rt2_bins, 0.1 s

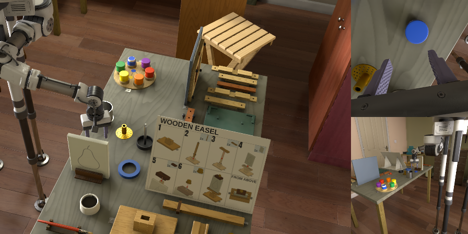R 440 -430 71, 0 0 -100, -99 -13 0, 61. Base. Camera 397 -1685 1452, 20 68 -71, 98 -20 8

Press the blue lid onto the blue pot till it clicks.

0 125 122 121 128 128 125 113 128 128 128
